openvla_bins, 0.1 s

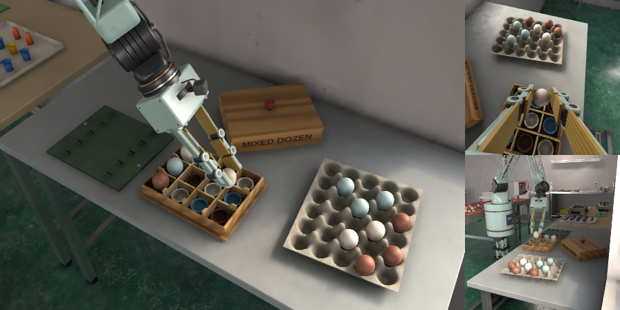R -15 32 1004, 52 73 44, -41 67 -62, 39. Base. Camera 876, 1 -69 -72

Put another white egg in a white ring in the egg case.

109 126 131 128 127 127 50 128 128 128
